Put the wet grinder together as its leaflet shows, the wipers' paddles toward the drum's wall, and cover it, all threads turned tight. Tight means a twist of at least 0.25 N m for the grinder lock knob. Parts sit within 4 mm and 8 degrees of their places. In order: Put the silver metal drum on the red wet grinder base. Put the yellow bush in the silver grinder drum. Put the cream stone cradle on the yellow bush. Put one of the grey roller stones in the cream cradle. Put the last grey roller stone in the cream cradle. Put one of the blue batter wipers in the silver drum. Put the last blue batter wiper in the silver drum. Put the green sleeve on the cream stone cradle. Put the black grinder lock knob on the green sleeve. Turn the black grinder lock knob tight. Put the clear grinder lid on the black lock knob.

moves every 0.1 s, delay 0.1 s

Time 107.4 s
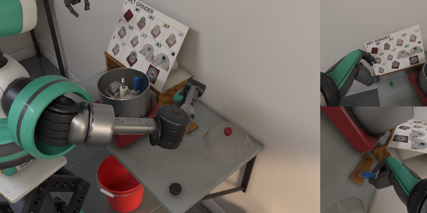C542 R523739509534593513434514573003t515533624i516559626m507544567r490540560l479539554e502663412 L411662584541591490435521427040t515481624i524426625m507426625r490460566l478461559e323664520

R500492500i503482493m500500497r500501498l500501498
R500484500
R500473500500503499500e507485493
R498465499500507500500m500501498r499501499l500501499e510479490
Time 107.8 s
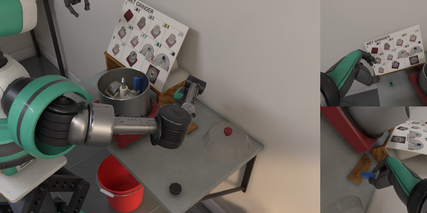C542 R523734509534593513434514574003t515534624i516559626m507544564r490541557l479540552e503662411 L411662584541591490435521427040t515481624i524426625m507426625r490460566l478461559e323664520

R496456499500516500500
R493453498500525500500
R490452499501532499500
R488456497500534499500
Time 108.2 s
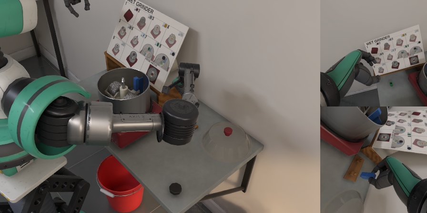C542 R521715508537593502461514591004t515534624i516559626m507545562r490542556l478541551e508650404 L411662584541591490435521427040t515481624i524426625m507426625r490460566l478461559e323664520

R486459497500535500500
R485462497500535500500
R483466497500535499500
R481468497499535499500
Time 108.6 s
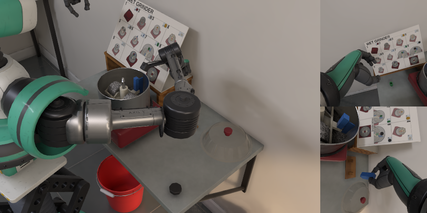C542 R516700506535593487502513599003t515534624i516559626m507545562r490542556l478541551e508645405 L411662584541591490435521427040t515481624i524426625m507426625r490460566l478461559e323664520

R478471496499535499500e494487525
R476474496499535499500e492487528
R475477496499535499500e490488530
R473480496498535500500
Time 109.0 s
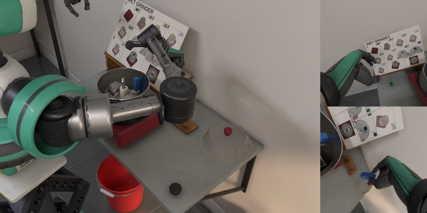C542 R506688504525592470554512583003t515534624i516559626m507545562r490542556l478541551e506639416 L411662584541591490435521427040t515481624i524426625m507426625r490460566l478461559e323664520

R471482496498535500500
R470485497498535500500e482489536
R468488497498535500500e480480534
R467490498498535500500e477474533
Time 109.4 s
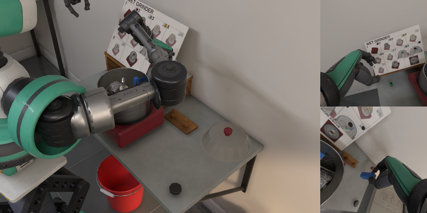C542 R493682502508592462587513548003t515534624i516559626m507545562r490542556l478541551e499634429 L411662584541591490435521427040t515481624i524426625m507426625r490460566l478461559e323664520

R466491498498535500500e475474531
R466494499498535500500e473476529
R465497500498535500500e470474527 Le500501500
R464498501498535501500e467474526
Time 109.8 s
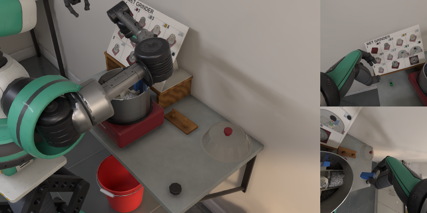C542 R481679502492592461599512508003t515534624i516559626m507545562r490542556l478541551e492627438 L411662584541591490435521427040t515481624i524426625m507426625r490460566l478461559e323664520

R462501502498535501500e467481524
R460503504499535501500e469489521
R458506506499535501500e470496520
R458511507499534501500e473505519
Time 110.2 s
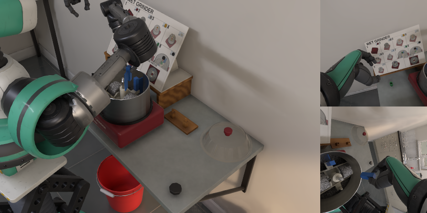C542 R465680503474591469591512460003t515534624i516559626m507545562r490542556l478541551e479619447 L411662584541591490435521427040t515481624i524426625m507426625r490460566l478461559e323664520

R462516507499529501500
R470520507500524501500
R481523505500516502500e496524508
R491526502500508502500e501526505
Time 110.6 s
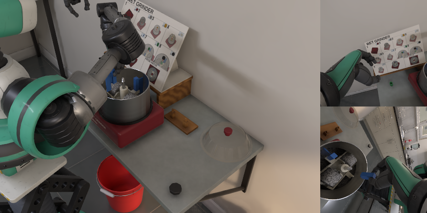C542 R450688507463591481567512427003t515534624i516559626m507545562r490542556l478541551e470625455 L411662584541591490435521427040t515481624i524426625m507426625r490460566l478461559e323664520

R497529500500503501500e503529503
R499529500e503528501
R500523500e502522500
R500515500e501514500
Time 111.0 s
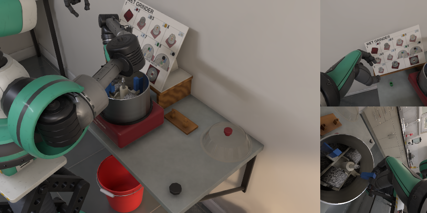C542 R449698507462590482565513425003t515534624i516559626m507545562r490542556l478541551e471634455 L411662584541591490435521427040t515481624i524426625m507426625r490460566l478461559e323664520

R500506500e501506499
R500503499
hold
hold
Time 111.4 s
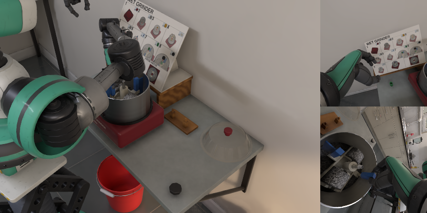C542 R449701507462591482565513425003t515534624i516559626m507545562r490542556l478541551e471638455 L411662584541591490435521427040t515481624i524426625m507426625r490460566l478461559e323664520

hold
R499500500499500499500
R498501500498500499500
R496503500497499498500e489497505
R496504500497499498500e487495507
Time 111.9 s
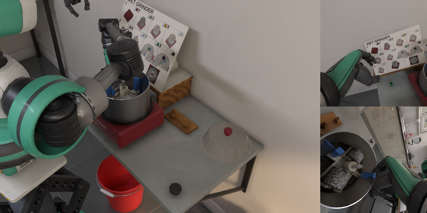C542 R449702507462591480565511425003t515534624i516559626m507545562r490542556l478541551e470638456 L411662584541591490435521427040t515481624i524426625m507426625r490460566l478461559e323664520

R497503500498499498500e490496505
R498504500
R499505499
R500506499
